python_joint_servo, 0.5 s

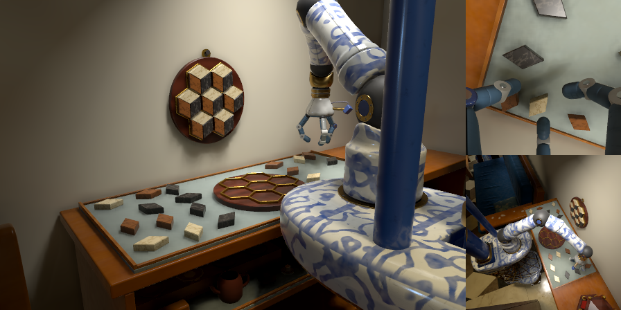R joints 15 50 -34 80 31 59 -142, 512 -319 86, 2 1 -100, 6 100 1, 56, tips 0 -40 142, 29 17 135, -29 17 135. Torso joints 538. Base. Camera -343 622 374, 79 -55 -25, -58 -82 -3
arm.servo_j([0.262, 0.864, -0.590, 1.391, 0.534, 1.034, -2.474])
arm.gripper.move(0.056)
arm.move_thumb(0.000, -0.040, 0.142)
arm.move_index(0.029, 0.017, 0.135)
arm.move_middle(-0.029, 0.017, 0.135)
torso.move(0.538)
base.move(0.000, 0.000, 0.000)

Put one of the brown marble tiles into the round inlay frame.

arm.servo_j([0.372, 1.149, -0.547, 0.913, 0.567, 1.171, -2.343])
arm.gripper.move(0.047)
arm.move_thumb(0.000, -0.031, 0.132)
arm.move_index(0.027, 0.016, 0.132)
arm.move_middle(-0.027, 0.016, 0.132)
torso.move(0.537)
